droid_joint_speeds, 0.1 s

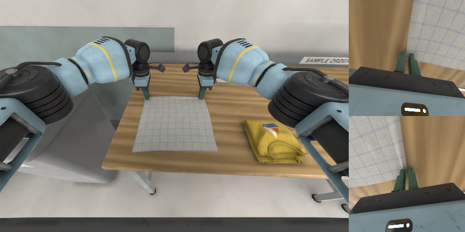R joints 121 9 -88 43 87 -91 -56, 680 -132 13, -2 -1 -100, 100 1 -2, 9. L joints 124 11 -96 45 95 -87 -55, 678 134 13, -2 -1 -100, -100 -1 2, 11. Torso joints 306. Base. Head 0 50. Camera 221 0 402, 64 0 -76, 0 -100 0

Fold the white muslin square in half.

[-0.01, 0.08, 0.01, 0.18, 0.00, -0.01, 0.10, 0.94, 0.00, 0.03, 0.00, 0.06, 0.00, 0.00, 0.04, 0.94, 0.000, 0.000, 0.000, 0.00, 0.00, 0.00]
